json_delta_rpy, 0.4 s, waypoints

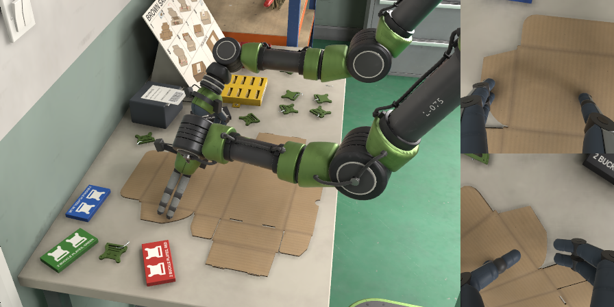R 660 -137 28, 6 12 -99, -46 -88 -14, 45, tips 0 -32 129, 12 31 130, -12 31 130. L 668 59 18, 34 3 -94, 1 -100 -3, 126, tips 0 76 145, 12 -74 147, -12 -76 146. Base. Camera 278 985 868, 21 -77 -60, -97 -26 -1

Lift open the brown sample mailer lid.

{"right": {"position": {"x": 0.4, "y": 0.0, "z": 0.0}, "grip": 0.37, "thumb": {"thumb_x": 0.0, "thumb_y": -0.2, "thumb_z": 0.1}, "index": {"index_x": 0.0, "index_y": 0.8, "index_z": -0.1}, "middle": {"middle_x": 0.0, "middle_y": 0.8, "middle_z": -0.1}}, "left": {"position": {"x": -1.2, "y": 0.4, "z": -12.8}, "rotation": {"roll": 0.4, "pitch": 0.7, "yaw": -0.5}, "grip": 0.94, "thumb": {"thumb_x": 0.0, "thumb_y": -3.1, "thumb_z": 1.0}, "middle": {"middle_x": 0.0, "middle_y": 3.8, "middle_z": 1.9}}, "base": {"forward": -0.2, "left": 0.1, "turn_left": 0.0}}
